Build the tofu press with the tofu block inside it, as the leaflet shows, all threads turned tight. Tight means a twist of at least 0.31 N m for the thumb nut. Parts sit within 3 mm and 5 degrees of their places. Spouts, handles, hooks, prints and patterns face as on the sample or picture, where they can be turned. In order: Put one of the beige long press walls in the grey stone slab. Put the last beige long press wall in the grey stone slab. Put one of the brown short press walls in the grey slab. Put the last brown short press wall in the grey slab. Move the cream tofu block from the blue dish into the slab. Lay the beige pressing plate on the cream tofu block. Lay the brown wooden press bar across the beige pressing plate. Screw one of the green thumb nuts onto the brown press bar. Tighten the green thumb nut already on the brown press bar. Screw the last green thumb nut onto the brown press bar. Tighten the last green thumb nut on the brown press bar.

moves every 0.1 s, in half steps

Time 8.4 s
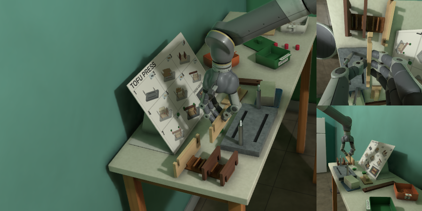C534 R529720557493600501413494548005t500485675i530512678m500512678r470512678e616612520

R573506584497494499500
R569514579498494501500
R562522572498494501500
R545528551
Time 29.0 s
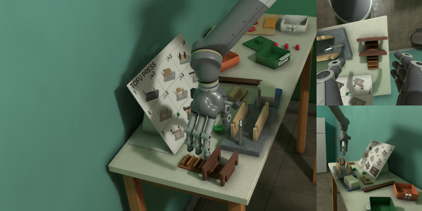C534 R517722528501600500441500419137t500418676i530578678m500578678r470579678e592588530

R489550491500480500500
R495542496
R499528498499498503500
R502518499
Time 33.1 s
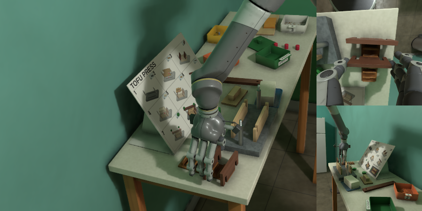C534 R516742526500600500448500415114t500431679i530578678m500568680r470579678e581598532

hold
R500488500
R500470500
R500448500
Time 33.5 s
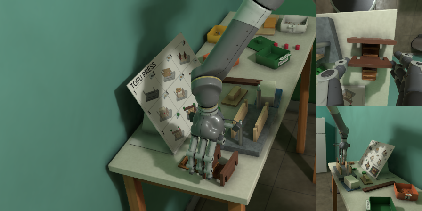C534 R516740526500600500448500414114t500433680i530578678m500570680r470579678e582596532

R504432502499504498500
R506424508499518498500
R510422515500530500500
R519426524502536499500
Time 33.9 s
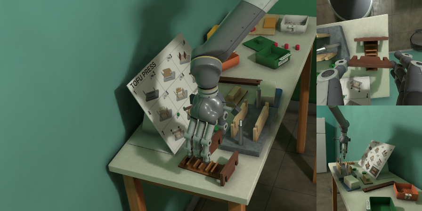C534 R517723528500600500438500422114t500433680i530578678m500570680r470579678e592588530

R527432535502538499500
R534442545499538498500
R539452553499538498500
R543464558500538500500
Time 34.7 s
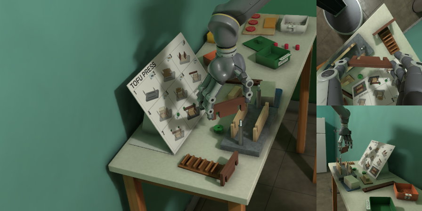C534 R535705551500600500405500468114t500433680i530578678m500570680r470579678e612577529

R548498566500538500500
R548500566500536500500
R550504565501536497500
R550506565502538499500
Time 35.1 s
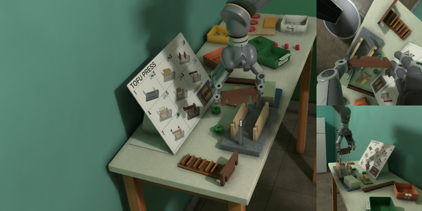C534 R546705566500600500400500497114t500433680i530578678m500570680r470579678e616576531

R550510565500538500500
R550516565500536500500
R547524565502536499500
R542536556502536499500
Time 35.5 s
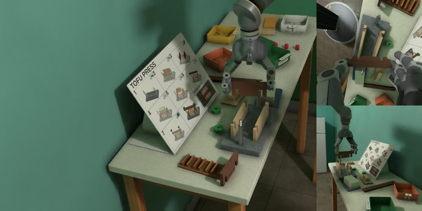C534 R557709580500600500403500525114t500433680i530578678m500570680r470579678e618576535

R535546547500534500500
R524548532500522500500
R511542516502510499500
R503528505
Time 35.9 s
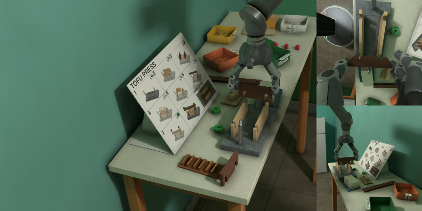C534 R562719587500600500409501542114t500433680i530578678m500570680r470579678e613579541

R500518500
R500510500501500502500
R500506500
hold
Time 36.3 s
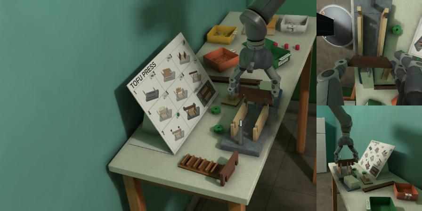C534 R562722587500600500410500543114t500433680i530578678m500570680r470579678e612580542

hold
hold
hold
R499502498497500499500
R499504498
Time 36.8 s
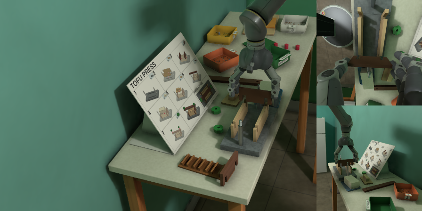C534 R562722587500600499410501543114t500433680i530578678m500570680r470579678e612580542

R500506500
R501506502
R500508500
R500510500
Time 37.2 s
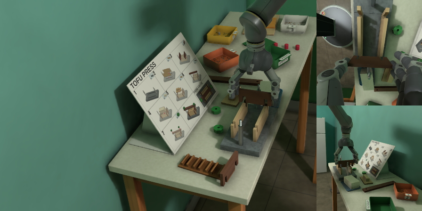C534 R562724587500600499410501543114t500433680i530578678m500570680r470579678e611581543

R500510500
R500510500
R500510500
R500512500
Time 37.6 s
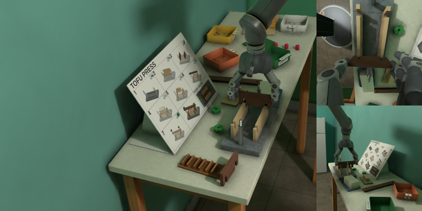C534 R562726587500600499410501543114t500433680i530578678m500570680r470579678e610582544

R502512499
R502510499
R500510500
R500510500
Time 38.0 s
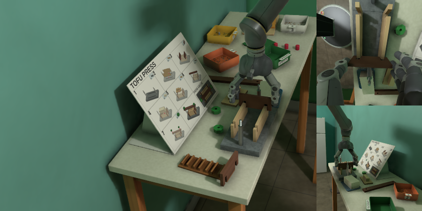C534 R562729587500600499410501543114t500433680i530578678m500570680r470579678e608583545

R500510500
R500510500
R500512500
R500512500
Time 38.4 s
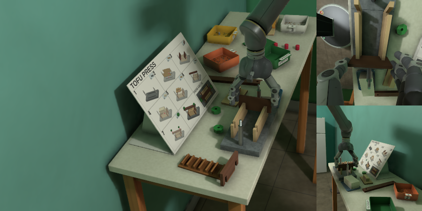C534 R562731587500600499410500543114t500433680i530578678m500570680r470579678e607584546

R500500500
hold
hold
hold
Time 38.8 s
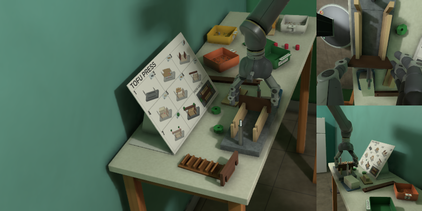C534 R562731587500600499410501543114t500433680i530578678m500570680r470579678e607584546

R500498500
hold
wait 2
R501502502
R501504502
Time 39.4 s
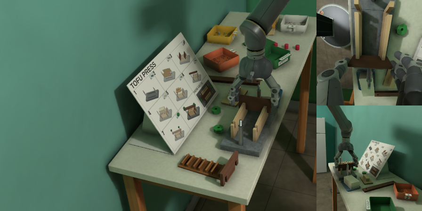C534 R562731587500600499410501543114t500433680i530578678m500570680r470579678e607584546

R500506500
R502510499
R500500500
hold
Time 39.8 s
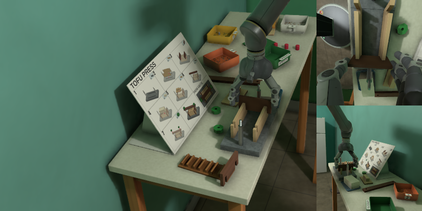C534 R562731587500600499410500543114t500433680i530578678m500570680r470579678e607584547

hold
hold
R500500500
hold
hold
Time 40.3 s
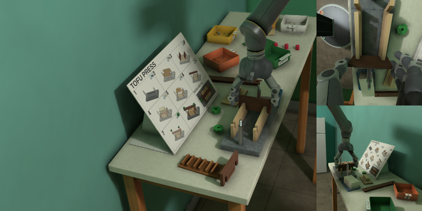C534 R562731587500600499410501543114t500433680i530578678m500570680r470579678e607584547

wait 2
R500502500
R500506500
R500508500
R500510500
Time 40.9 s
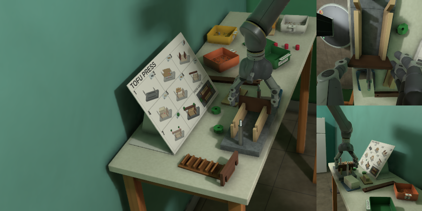C534 R562732588500600499410500543114t500433680i530578678m500570679r470579678e607585547

R500500500
hold
hold
hold
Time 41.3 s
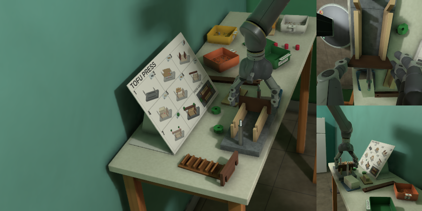C534 R562732587500600499410501543114t500433680i530578678m500570680r470579678e607585547

hold
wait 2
R501500497502500499500
R499498496507500495500
R498498497508500494500
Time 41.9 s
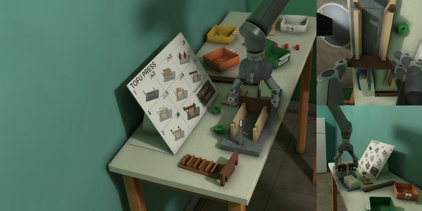C534 R562732587501600500410501543114t500433680i530578678m500570680r470579678e606585545

R498498497509500496500
R499500498511500495500
R499500498510498493500
R499502498507498495500
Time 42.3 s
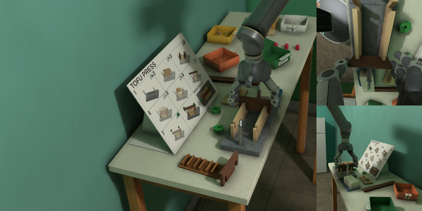C534 R562732587506599508409502542114t500433680i530578678m500570680r470579678e603584541

R500504500
R502508499
R500510500
R499510498
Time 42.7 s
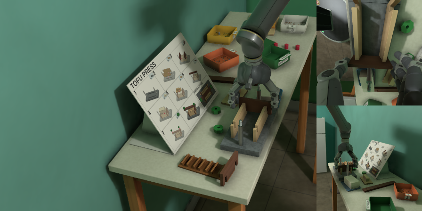C534 R562733587506599510409502542114t500433680i530578678m500570680r470579678e601585541

R500510500
R500510500
R500508500
R500508500
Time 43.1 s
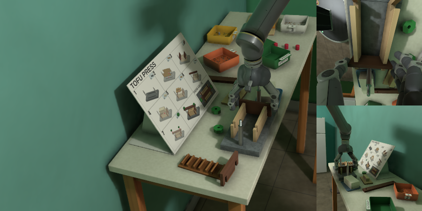C534 R562735587506599510409502542114t500433680i530578678m500570680r470579678e600586542

R500508500
R500508500
R500508500
hold
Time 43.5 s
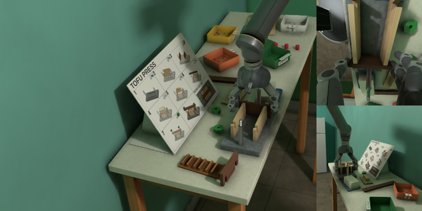C534 R562737587506599509409502542114t500433680i530578678m500570680r470579678e599587542

hold
Rt500506501m500491501
R500500500t500502500m500497500
Rt500499500i500501500m500501500r500501500
R500496500t500498500i500503500m500502500r500503500
R500482500t500496500i500504500m500503500r500504500
R499464498i500501500r500501500
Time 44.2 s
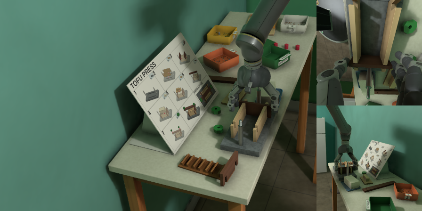C534 R562736587506599509409502542119t500431680i530581678m500573679r470582678e600586542

R498442494500498500500t500494499i500499500m500504500r500498500
R495428486500494500500t500492498m500505500r500498500
R488436472498482501500t500491497m500505499
R479452456497468499500t500492497
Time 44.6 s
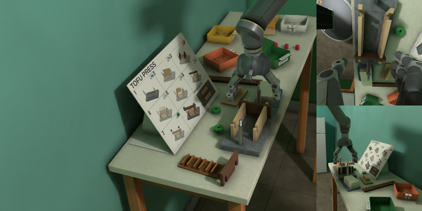C534 R560722583505599510407501536132t500423678i530580678m500578679r470580678e609580536

R474468445497464499500m500502499
R471478437497464499500t500496499
R471484437496462501500
R471488437496462501500t500498499
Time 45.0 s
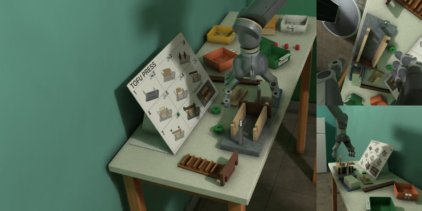C534 R554716570502600509400501508139t500418677i530580678m500580678r470581678e613577531

R471492437496464501500
R470496436497464499500
R470498436497464499500
R470498436496462501500
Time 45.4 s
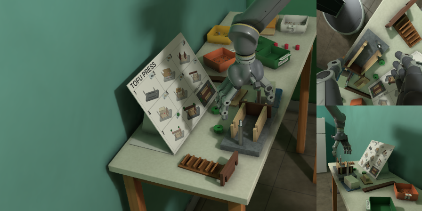C534 R548715556500600507402502480140t500417676i530580678m500580678r470581678e613576528

R470500436496464501500
R470502436497464499500
R470504436497462499500
R468506437496464501500
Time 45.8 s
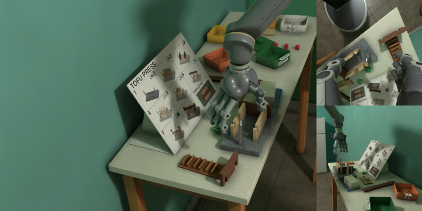C534 R542715544499600505410501456140t500417676i530580678m500580678r470581678e611577526

R469508438494464499500
R471512437496464498500
R471518437497464499500
R472524439497462499500
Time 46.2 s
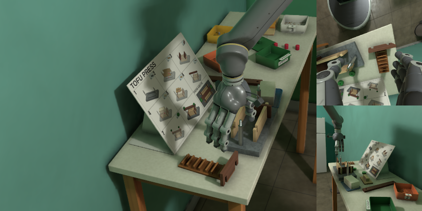C534 R534718528499600502429501430140t500417676i530580678m500580678r470581678e605579525

R475534447497464499500
R478544457497466499500
R485546471499478498500
R493542486500490500500
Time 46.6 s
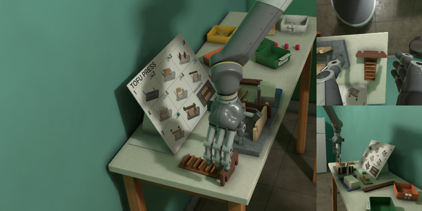C534 R529727518500600500447501415140t500417676i530580678m500580678r470581678e595585526

R499532496498496501500
R502520499
R500510500
R500506500
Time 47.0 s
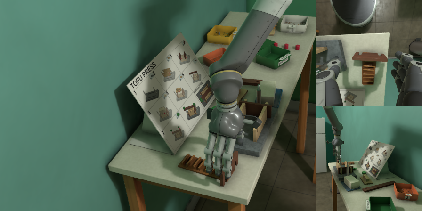C534 R529732518500600500449500414140t500417676i530580678m500580678r470581678e592587526

hold
hold
hold
R500502500t500503501i500499500m500499500r500499500
R500506500t500506502i500498501m500497501r500497501
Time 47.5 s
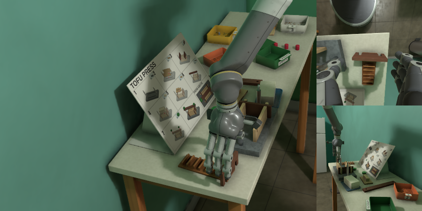C534 R529733518500600500449500414140t500417676i530580678m500580678r470581678e592587526

R500510500t500502500i500499500m500499500r500499500
R500510500t500504501i500498501m500498501r500498501
R501510502t500506501i500497501m500497501r500497501
R501510502t500498499i500500499m500501499r500500499
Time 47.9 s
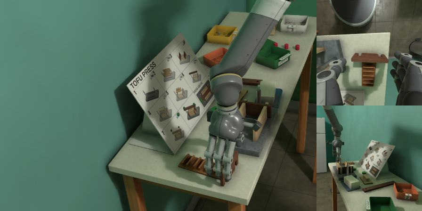C534 R529735518500600500449500414132t500422677i530578679m500577679r470578679e590588527

R500510500r500501499
R500510500i500502499m500502499
R500510500
R502510499
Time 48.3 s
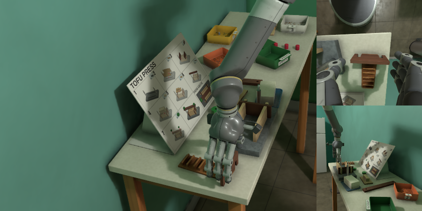C534 R529737518500600500449500414137t500419676i530579678m500579678r470578678e589590527

R500510500
R501510502
R501510502
R500510500
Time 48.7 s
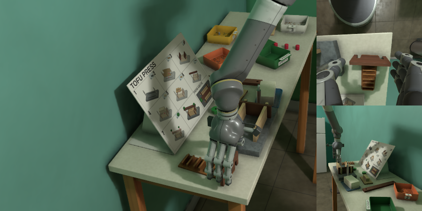C534 R529739518500600500449500414137t500419676i530579678m500579678r470578678e587591527

R500510500
R500510500
R500508500
hold
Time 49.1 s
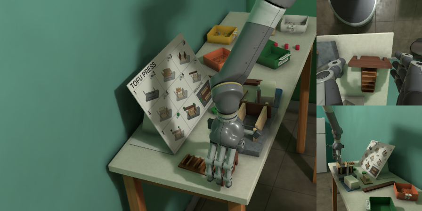C534 R529741518500600500449500414137t500419676i530579678m500579678r470578678e586592527

hold
hold
Rt500510503m500490502
Rt500514504
Rt500513503m500490502
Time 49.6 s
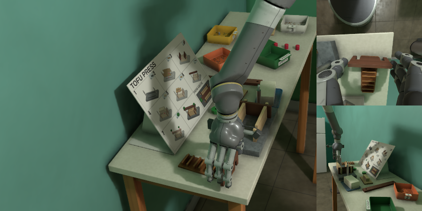C534 R529742518500600500449500414120t500428678i530579678m500571680r470578678e586592527

Rt500509501m500490501
Rt500506501m500490501
Rt500507501
Rt500509501
Rt500511501
Rt500512501
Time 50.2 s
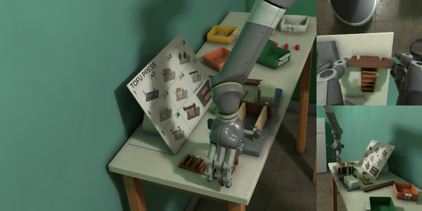C534 R529742518500600500449500414114t500432679i530579678m500569680r470578678e586592527

Rt500514502
Rt500514502
hold
R500498500
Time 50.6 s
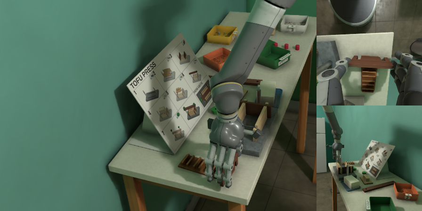C534 R529742518500600500449500414114t500436680i530579678m500573679r470578678e586592527

R500486500
R500472500
R503450501500502500500
R503436501500506500500
